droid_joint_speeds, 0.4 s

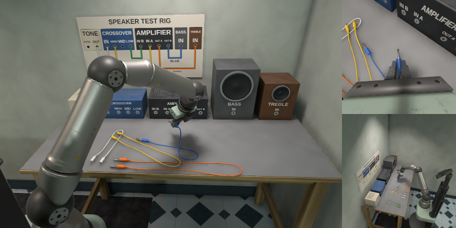R joints 43 31 -4 89 36 64 -106, 509 -327 875, 37 34 -87, 67 -75 -1, 14. Torso joints 362. Base. Camera -379 -356 1431, 87 5 -49, 4 -100 -3

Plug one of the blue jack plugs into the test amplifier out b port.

[-0.04, 0.35, -0.21, -0.57, 0.13, -0.23, 0.86, 1.00, 0.000, 0.000, 0.000, 0.000]
